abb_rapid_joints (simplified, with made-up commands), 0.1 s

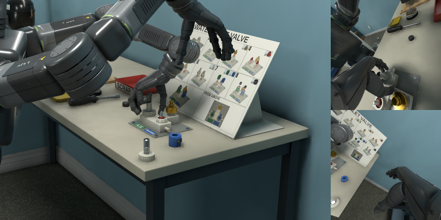R joints 125 48 -80 90 -86 85 -158, 541 -221 282, 0 0 -100, 92 38 0, 96, tips 15 -12 123, 21 106 124, 4 106 125, -13 107 122, -28 104 102. L joints 111 16 -107 73 127 -112 -144, 465 115 45, -1 0 -100, 94 -34 -1, 52, tips 16 -13 124, 24 -80 125, 6 -81 125, -10 -41 61, -22 -40 55. Torso joints 197. Camera 260 -1452 564, 15 94 -31, 99 -16 1
T_ROB_R: MoveAbsJ [124.6,48.4,-80.3,89.5,-85.5,84.5,-157.9], v10, fine, tool0;
T_ROB_R: g_MoveTo 96.0;
T_ROB_R: Set_thumb [14.9,-12.0,123.1];
T_ROB_R: Set_index [21.1,105.6,124.2];
T_ROB_R: Set_middle [4.0,106.3,125.3];
T_ROB_R: Set_ring [-12.5,106.7,121.6];
T_ROB_R: Set_little [-28.1,104.4,102.2];
T_ROB_L: MoveAbsJ [110.7,16.2,-107.2,73.2,126.9,-111.6,-143.6], v10, fine, tool0;
T_ROB_L: g_MoveTo 52.0;
T_ROB_L: Set_thumb [15.8,-13.2,124.4];
T_ROB_L: Set_index [23.7,-79.8,125.3];
T_ROB_L: Set_middle [6.1,-80.6,125.4];
T_ROB_L: Set_ring [-10.0,-40.8,61.5];
T_ROB_L: Set_little [-21.7,-39.8,55.5];
Set_torso [197.4];

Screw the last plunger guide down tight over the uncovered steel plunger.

T_ROB_L: MoveAbsJ [111.7,16.2,-106.7,72.9,127.6,-112.7,-143.3], v40, fine, tool0;
T_ROB_L: g_MoveTo 51.4;
T_ROB_L: Set_thumb [15.5,-13.3,124.4];
T_ROB_L: Set_index [23.8,-79.5,125.3];
T_ROB_L: Set_middle [6.1,-80.2,125.3];
T_ROB_L: Set_ring [-10.0,-40.4,64.9];
T_ROB_L: Set_little [-21.1,-39.7,57.1];
